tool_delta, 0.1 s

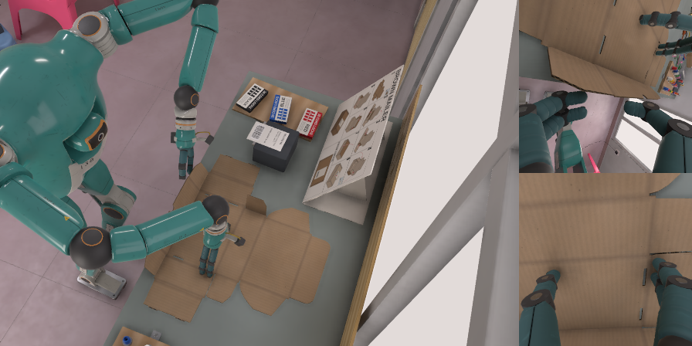R -42 1342 587, 1 100 -1, -36 0 -93, 126, tips 0 -75 145, 12 74 146, -12 74 146. L -148 1304 802, -2 75 -67, -1 -67 -75, 46, tips 0 32 129, 12 -30 131, -12 -31 130. Base. Camera 1358, 5 84 53, 100 -6 0

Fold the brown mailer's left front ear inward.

R499501518500499500491t500510503i500492503m500482505 L509485491500498502501t500500501i500500500m500500500 B500500500
